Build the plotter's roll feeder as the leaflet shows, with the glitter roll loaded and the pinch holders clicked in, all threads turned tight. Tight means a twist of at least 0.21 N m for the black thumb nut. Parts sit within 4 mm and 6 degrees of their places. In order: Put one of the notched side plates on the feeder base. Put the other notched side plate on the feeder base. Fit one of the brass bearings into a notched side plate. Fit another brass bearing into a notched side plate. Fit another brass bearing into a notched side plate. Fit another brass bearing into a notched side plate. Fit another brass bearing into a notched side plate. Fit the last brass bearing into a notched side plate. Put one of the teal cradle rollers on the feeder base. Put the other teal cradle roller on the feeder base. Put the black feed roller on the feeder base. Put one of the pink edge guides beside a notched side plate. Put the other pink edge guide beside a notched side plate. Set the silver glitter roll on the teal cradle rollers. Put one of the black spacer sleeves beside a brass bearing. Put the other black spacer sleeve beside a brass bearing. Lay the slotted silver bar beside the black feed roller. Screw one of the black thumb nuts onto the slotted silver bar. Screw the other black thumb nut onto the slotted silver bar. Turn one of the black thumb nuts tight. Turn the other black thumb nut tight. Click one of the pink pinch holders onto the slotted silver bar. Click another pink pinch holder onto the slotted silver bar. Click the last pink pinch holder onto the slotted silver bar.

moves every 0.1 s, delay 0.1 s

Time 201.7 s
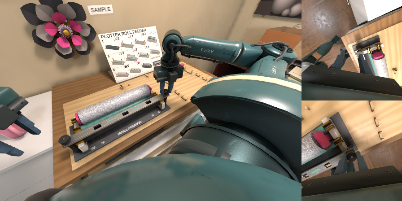C545 R518583347499600500594501533028e591537331 L427566280499600499495501600041e390507215 E455545

L512528519501464500500
L508525513500474500500
L505517508500484500500
L502509503501493500500
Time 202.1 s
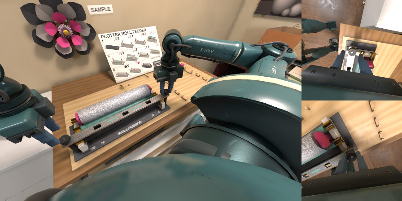C545 R518583347499600500594501533028e591537331 L433576288499600499443500582041e394507226 E455545

L501503501
hold
hold
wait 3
L499507500
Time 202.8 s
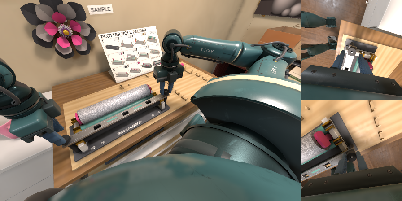C545 R518583347499600500594501533028e591537331 L433577289499600500441499580041e394507226 E455545

L498513500499499499500
L498516499
L499515500
L500509500
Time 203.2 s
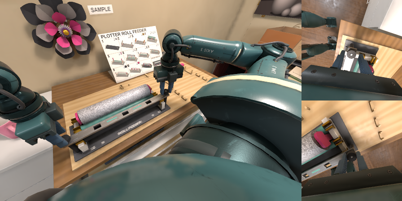C545 R518583347499600500594501533028e591537331 L433582289500600499440501580041e394510227 E455545

L500503500
hold
L499500500500500500460
hold
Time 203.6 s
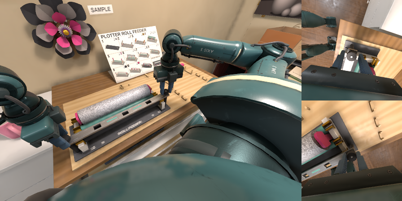C545 R518583347499600500594501533028e591537331 L433584289500600499440501580040e393511227 E455545

L500500500
hold
hold
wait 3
L499500501500519500500
